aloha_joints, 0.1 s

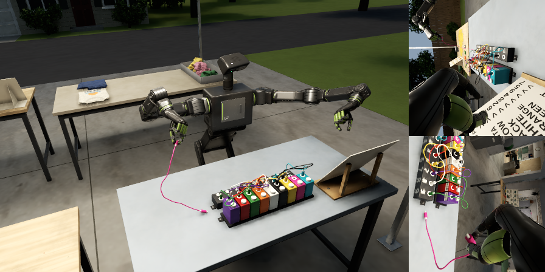R joints 122 73 -85 83 101 -78 -54, 509 -453 340, 46 -31 -83, 56 83 0, 1, tips 16 35 124, 17 56 126, 7 45 63, -10 43 56, -22 42 51. L joints 98 48 -64 38 123 -97 -127, 602 376 274, 66 -29 -70, 40 92 0, 13, tips 15 -27 124, 16 -66 126, 7 -44 74, -10 -40 66, -21 -39 59. Torso joints 357. Base. Camera 1524 -659 935, -83 27 -49, 33 94 -4
[1.702, 0.839, -1.113, 0.668, 2.154, -1.701, -2.209, 0.14, 0.015, -0.027, 0.124, 0.016, -0.066, 0.126, 0.007, -0.044, 0.074, -0.010, -0.040, 0.066, -0.021, -0.039, 0.059, 2.122, 1.270, -1.476, 1.444, 1.769, -1.367, -0.949, 0.01, 0.016, 0.035, 0.124, 0.017, 0.056, 0.126, 0.007, 0.045, 0.063, -0.010, 0.043, 0.056, -0.022, 0.042, 0.051, 0.357, 0.000, 0.000, 0.000]

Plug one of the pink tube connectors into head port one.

[1.703, 0.838, -1.113, 0.666, 2.154, -1.701, -2.210, 0.14, 0.015, -0.028, 0.124, 0.015, -0.067, 0.125, 0.007, -0.044, 0.074, -0.010, -0.040, 0.066, -0.021, -0.039, 0.060, 2.194, 1.234, -1.419, 1.441, 1.796, -1.500, -0.918, 0.00, 0.017, 0.046, 0.121, 0.018, 0.046, 0.123, 0.007, 0.044, 0.064, -0.010, 0.043, 0.056, -0.022, 0.042, 0.051, 0.357, 0.000, 0.000, 0.000]
